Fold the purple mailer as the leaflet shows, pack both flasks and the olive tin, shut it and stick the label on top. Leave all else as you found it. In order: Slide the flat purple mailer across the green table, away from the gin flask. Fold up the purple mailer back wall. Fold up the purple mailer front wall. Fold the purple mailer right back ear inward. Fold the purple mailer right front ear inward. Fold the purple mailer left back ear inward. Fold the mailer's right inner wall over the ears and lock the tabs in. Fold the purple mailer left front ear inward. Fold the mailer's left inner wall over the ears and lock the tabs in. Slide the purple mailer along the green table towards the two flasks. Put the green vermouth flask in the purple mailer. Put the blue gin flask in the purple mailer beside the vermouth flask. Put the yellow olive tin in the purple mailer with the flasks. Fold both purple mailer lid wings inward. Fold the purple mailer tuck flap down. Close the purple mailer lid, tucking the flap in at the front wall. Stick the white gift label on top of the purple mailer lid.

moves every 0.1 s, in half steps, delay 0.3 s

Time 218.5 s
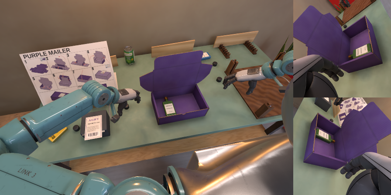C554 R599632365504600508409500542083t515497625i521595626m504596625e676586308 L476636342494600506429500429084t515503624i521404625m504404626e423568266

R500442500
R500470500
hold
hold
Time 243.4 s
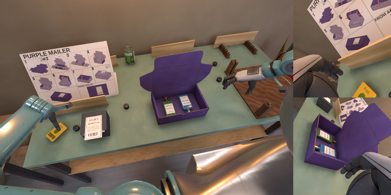C554 R599636365503600508408500539083t515498625i522596625m505596625e676580309 L388644330492599489577500436092t515507624i521400625m504400626e420569253

L500526500501500502500
hold
L501500502
hold
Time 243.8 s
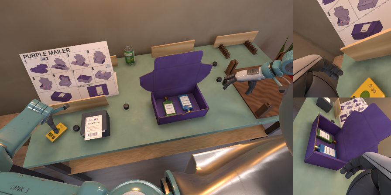C554 R599636365503600508408500539083t515498625i522596625m505596625e676580309 L383654329492599488582499443092t515507624i521400625m504400626e421572258

hold
hold
L500526500t500495500i500506500m500505500
L498550501t500490500m500509500
L498556501t500496500i500505500m500504500
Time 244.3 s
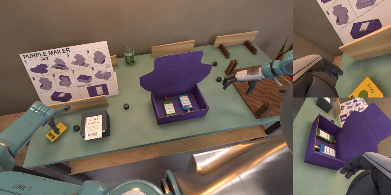C554 R599636365503600508408500539083t515498625i522596625m505596625e676580309 L383654330492599489582500443092t515507624i521400625m504400626e421572258

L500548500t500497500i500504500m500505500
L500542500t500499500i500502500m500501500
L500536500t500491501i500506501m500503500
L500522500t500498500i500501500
